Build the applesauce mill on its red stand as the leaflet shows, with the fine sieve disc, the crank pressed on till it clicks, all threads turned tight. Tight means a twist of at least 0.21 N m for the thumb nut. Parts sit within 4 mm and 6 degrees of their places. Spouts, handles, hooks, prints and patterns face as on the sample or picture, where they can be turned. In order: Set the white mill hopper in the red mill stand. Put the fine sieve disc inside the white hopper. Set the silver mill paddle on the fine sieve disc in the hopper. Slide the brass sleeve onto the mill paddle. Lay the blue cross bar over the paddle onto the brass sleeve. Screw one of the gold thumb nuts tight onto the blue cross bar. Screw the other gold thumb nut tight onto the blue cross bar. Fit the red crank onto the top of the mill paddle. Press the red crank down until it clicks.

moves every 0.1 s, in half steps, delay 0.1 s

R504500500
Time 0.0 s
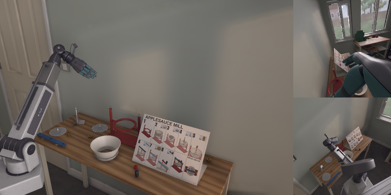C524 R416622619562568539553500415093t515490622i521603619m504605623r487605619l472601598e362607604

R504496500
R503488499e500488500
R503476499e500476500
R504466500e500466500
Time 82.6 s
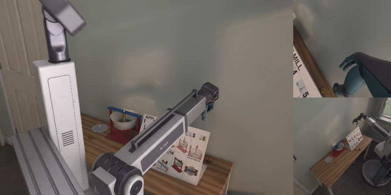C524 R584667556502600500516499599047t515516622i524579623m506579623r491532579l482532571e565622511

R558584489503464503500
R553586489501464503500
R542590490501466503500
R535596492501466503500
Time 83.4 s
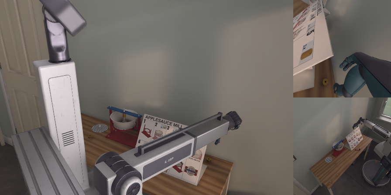C524 R601707554498600502465497594047t515516622i524579623m506579623r491532579l482532571e595656513

R495600515499472497500
R490592517497474497500
R491566516497482497500
R494538508498492499500
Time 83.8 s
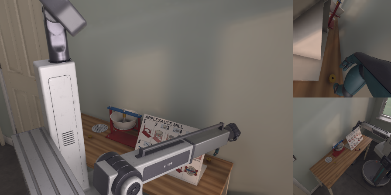C524 R600729557499600500446499584047t515516622i524579623m506579623r491532579l482532571e599675520

R497514501500498500500
hold
hold
R502500501
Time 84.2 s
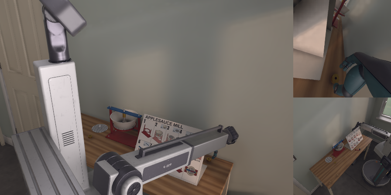C524 R599734558500600500443500582047t515516622i524579623m506579623r491532579l482532571e599679522

hold
hold
hold
R503516499
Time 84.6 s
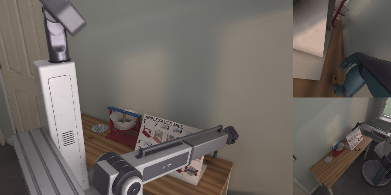C524 R600734558500600500443500582047t515516622i524579623m506579623r491532579l482532571e599679522

R504534500500498500500
R504534502
R504526502
R503520499
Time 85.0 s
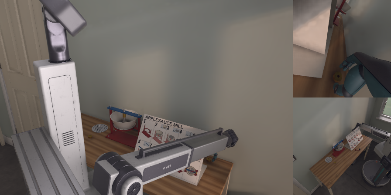C524 R600740558500600500443500582047t515516622i524579623m506579623r491532579l482532571e600684523

R501516498
hold
hold
hold
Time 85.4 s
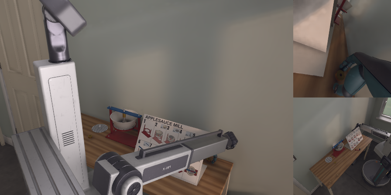C524 R600743558500600500442500582047t515516622i524579623m506579623r491532579l482532571e600687523

R503500499t500502500i500497500m500496500
Rt500506500i500493500m500493500
Rt500509500i500490500m500490500
Rt500509500i500489500m500489500
Rt500509500i500491500m500494500
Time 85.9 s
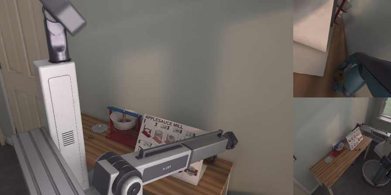C524 R600743558500600500442500582036t515521622i524572623m506572623r491532579l482532571e600687523

Rt500505500i500497500m500495500
Rt500499500m500499500
Rt501505498i499498499m500496498r500499498l501500499
Rt501512496i499494499m500493497r500499496l502499496
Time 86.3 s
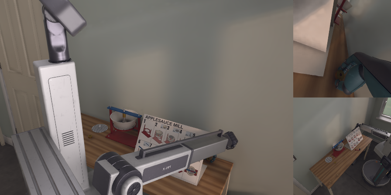C524 R600743558500600500442500582025t515526622i524567623m506565623r491532579l482532571e600687523

Rm500494498
Ri499493499m500494498r500499496l502499496
Rr500499496l502499496
Rm500494498r500499496l501499496
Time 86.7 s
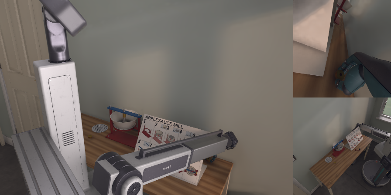C524 R600743558500600500442500582022t515528621i524566623m506564622r492530575l483531566e600687523

Rt501511497r500499496l501499496
Rr500499496l501500497
R501484498r500499496l501500497
R501456498r500499496
